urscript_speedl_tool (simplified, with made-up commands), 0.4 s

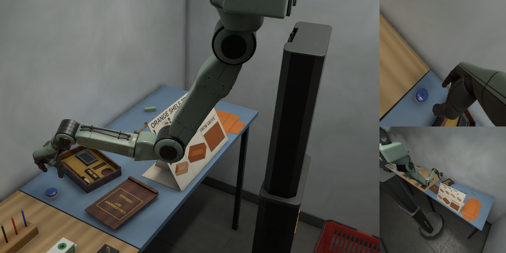R -497 990 1219, 5 98 18, -92 -3 40, 34, tips 19 20 148, 19 93 150, 8 52 90, -14 48 80. Base. Camera 1093, 1 54 84, 100 -2 0

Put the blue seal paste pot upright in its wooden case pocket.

speedl(in_tool([0.046, 0.008, 0.038, -0.27, -0.25, -0.97]), a=5)
rq_move(156)
set_thumb([0.000, -0.018, 0.000])
set_index([0.001, 0.019, 0.000])
set_middle([0.000, 0.000, 0.000])
set_ring([0.000, 0.000, 0.000])
set_base([0.000, 0.000, 0.000])
